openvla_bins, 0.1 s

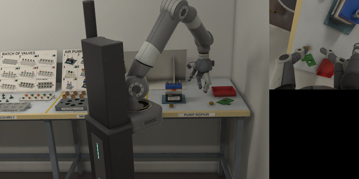R 394 -14 1819, 5 94 34, -25 -32 91, 39, tips 0 -32 176, 30 124 157, 0 30 178, -30 123 159. Base. Camera 1521, -5 -94 -33

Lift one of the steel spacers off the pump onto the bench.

112 119 133 128 129 128 66 128 128 128 128 128 128 128 128 128 128 128 128 128 128 128
